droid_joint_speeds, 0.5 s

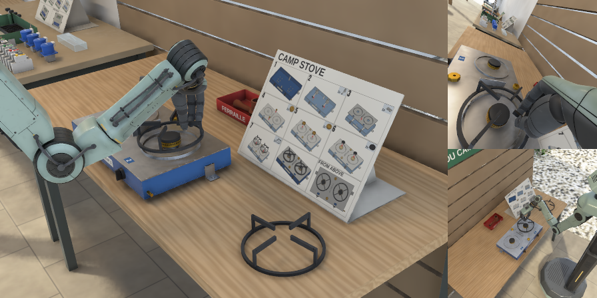R joints 18 20 104 43 -106 -50, 594 -13 954, 0 12 -99, 61 78 10, 0, tips 20 48 148, 26 67 150, 4 64 148, -16 61 144. Torso joints 662. Base. Camera -81 -1112 1558, 52 71 -47, 79 -61 -6

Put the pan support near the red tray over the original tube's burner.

[0.00, -0.01, -0.02, 0.00, 0.02, -0.02, 1.00, -0.002, 0.000, 0.000, 0.000, 0.000, 0.000, 0.000, 0.000, 0.000, 0.000, 0.000, 0.000, 0.000, 0.000, 0.000, 0.000]
